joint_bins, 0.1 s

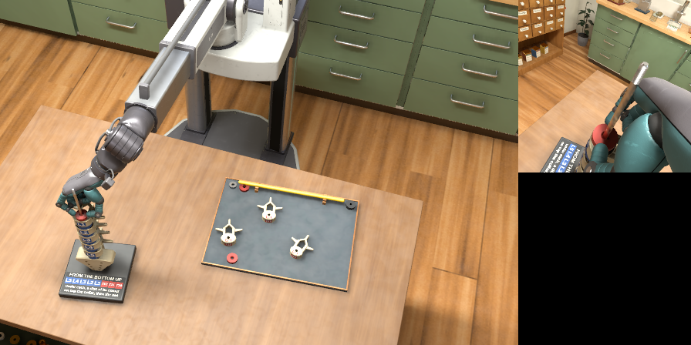R joints -2 101 233 -33 -77 90, 855 -59 263, 36 9 -93, 19 -98 -3, 8, tips 18 28 104, 18 67 106, 7 33 73, -8 29 66, -17 31 58. Torso joints 630. Base. Camera 1570 564 1615, -58 -15 -80, -29 96 3

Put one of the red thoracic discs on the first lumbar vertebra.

128 128 128 128 128 128 0 128 128 128 128 128 128 128 128 128 128 128 128 128 128 128 128 128 128 128
